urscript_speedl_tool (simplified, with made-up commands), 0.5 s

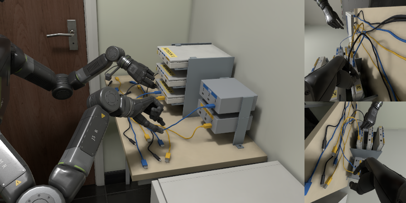R 47 468 742, 78 62 -9, 18 -7 98, 12, tips 15 27 125, 15 66 125, 6 43 74, -10 40 66, -21 39 59. L 28 496 1108, 79 59 17, -27 9 96, 0, tips 8 -48 120, 19 -43 121, 6 -45 62, -10 -43 56, -22 -42 51. Base. Camera 576, 2 46 89, 100 -4 0

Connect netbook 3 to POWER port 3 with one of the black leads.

right: speedl(in_tool([0.000, 0.000, 0.000, 0.00, 0.00, 0.00]), a=5)
right: rq_move(222)
right: set_thumb([0.000, 0.000, 0.000])
right: set_index([0.000, 0.000, 0.000])
right: set_middle([0.000, 0.000, 0.000])
right: set_ring([0.000, 0.000, 0.000])
right: set_little([0.000, 0.000, 0.000])
left: speedl(in_tool([0.000, 0.000, 0.000, 0.00, 0.00, 0.00]), a=5)
left: rq_move(236)
left: set_thumb([-0.005, 0.052, 0.017])
left: set_index([-0.010, -0.064, 0.020])
left: set_middle([-0.001, 0.003, 0.026])
left: set_ring([0.000, 0.005, 0.013])
left: set_little([-0.001, 0.003, 0.011])
set_base([0.000, 0.000, 0.000])
